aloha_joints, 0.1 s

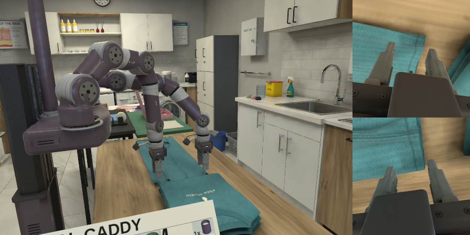R joints -36 48 39 87 -1 6 36, 336 10 854, -1 -1 -100, 1 -100 1, 50. L joints -20 90 -8 56 0 42 19, 562 10 857, 0 0 -100, -2 -100 0, 50. Torso joints 843. Base. Camera 140 -1012 1346, 27 94 -22, 96 -29 -4
[-0.345, 1.563, -0.140, 0.973, -0.005, 0.741, 0.329, 0.53, -0.628, 0.843, 0.683, 1.517, -0.018, 0.106, 0.632, 0.53, 0.843, 0.000, 0.000, 0.000]

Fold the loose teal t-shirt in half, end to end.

[-0.347, 1.572, -0.140, 0.963, -0.004, 0.744, 0.340, 0.53, -0.634, 0.850, 0.681, 1.510, -0.014, 0.108, 0.644, 0.53, 0.843, 0.000, 0.000, 0.000]
